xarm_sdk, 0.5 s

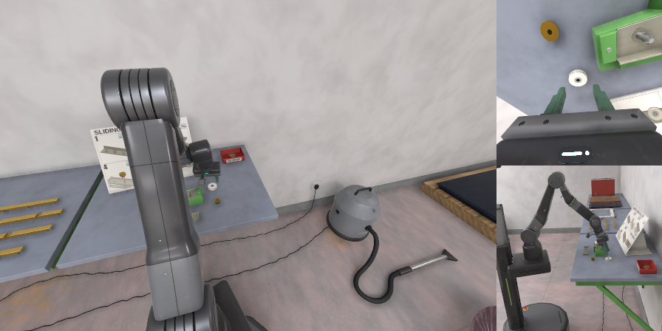R 554 -252 920, 30 -17 -94, 48 88 0, 53. Base. Camera -95 -48 1503, 67 -43 -60, -54 -84 0
arm.set_servo_cartesian([553.6, -252.3, 919.6, -180.0, 20.3, 151.2])
arm.set_gripper_position(407)
base.move(0.0, 0.0, 0.0)

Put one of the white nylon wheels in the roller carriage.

arm.set_servo_cartesian([559.9, -258.7, 890.8, -179.9, 20.8, 151.2])
arm.set_gripper_position(430)
base.move(0.1, 0.0, 0.0)
